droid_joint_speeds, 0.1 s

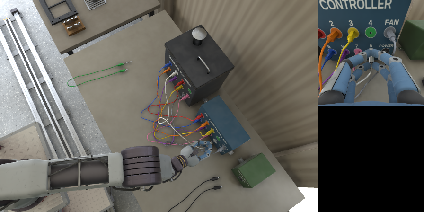R joints 22 80 94 -26 -64 92, 824 -180 70, 93 5 -36, 5 -100 1, 0, tips 19 -5 146, 18 6 146, -18 9 147, -18 -8 147. Torso joints 615. Base. Camera 538 -224 1175, 15 29 -95, 88 -47 0

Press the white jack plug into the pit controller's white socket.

[-0.01, 0.01, -0.05, 0.00, 0.04, 0.02, 1.00, 0.000, 0.000, 0.000, 0.000, 0.000, 0.000, 0.000, 0.000, 0.000, 0.000, 0.000, 0.000, 0.000, 0.000, 0.000, 0.00]
